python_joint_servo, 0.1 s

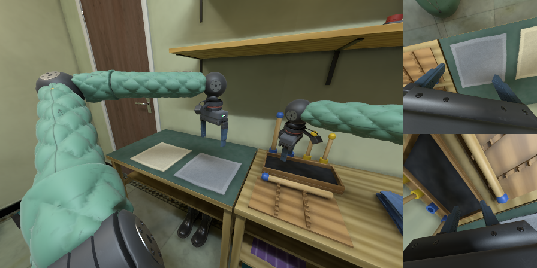R joints 107 0 -96 83 95 -78 -10, 748 313 131, 22 11 -97, -97 -4 -23, 47. L joints 19 113 -3 128 117 -90 34, 480 498 214, 0 0 -100, 0 100 0, 110. Torso joints 455. Base. Camera 115 81 453, 55 75 -37, 80 -59 0
right.servo_j([1.865, -0.002, -1.668, 1.452, 1.658, -1.370, -0.167])
right.gripper.move(0.047)
left.servo_j([0.330, 1.968, -0.046, 2.235, 2.047, -1.567, 0.589])
left.gripper.move(0.110)
torso.move(0.455)
base.move(0.000, 0.000, 0.000)

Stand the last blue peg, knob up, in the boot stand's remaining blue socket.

right.servo_j([1.891, -0.022, -1.690, 1.456, 1.697, -1.479, -0.259])
